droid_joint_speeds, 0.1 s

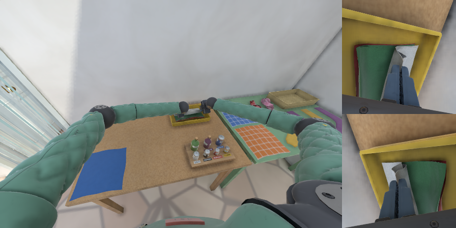R joints 53 60 -71 94 44 -48 -44, 874 -464 71, 60 0 -80, -80 1 -60, 2. L joints 73 2 -100 75 -142 70 -2, 874 -240 69, 60 0 -80, 80 0 60, 2. Torso joints 790. Base. Head -12 42. Camera 147 -25 754, 72 -15 -68, -21 -98 0

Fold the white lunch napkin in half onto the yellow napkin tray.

[0.03, 0.07, -0.22, 0.10, -0.24, 0.14, 0.26, 1.00, -0.06, 0.03, -0.05, 0.10, -0.16, -0.02, 0.15, 0.98, -0.003, 0.000, 0.000, 0.00, 0.00, 0.00]
